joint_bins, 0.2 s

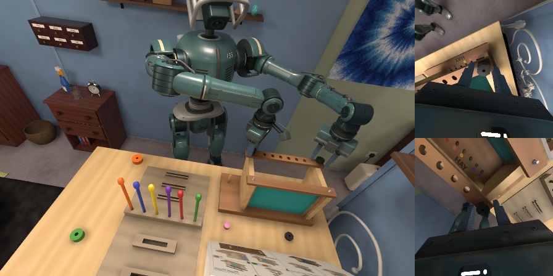R joints 107 7 -104 78 -71 82 37, 480 21 222, 0 1 -100, 51 -86 -1, 41. L joints 85 29 -68 60 76 -104 -37, 597 242 221, 0 0 -100, 91 42 0, 41. Torso joints 503. Base. Camera 845 -351 719, -65 32 -69, 36 93 9

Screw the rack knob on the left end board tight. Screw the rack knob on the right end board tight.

123 129 133 129 122 130 43 95 125 127 134 128 122 126 213 95 130 128 128 128
